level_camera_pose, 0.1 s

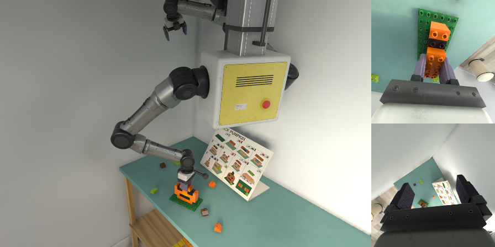R -51 142 1421, 12 85 52, 91 -30 28, 94. L 22 848 973, 0 100 0, -52 0 -85, 31. Base. Camera 947, 1 44 90, 100 -2 0
R487535605512585552591470528094 L505712493500600500448500415031 B500500500

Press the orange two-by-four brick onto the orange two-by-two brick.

L505712493500600500448500415046
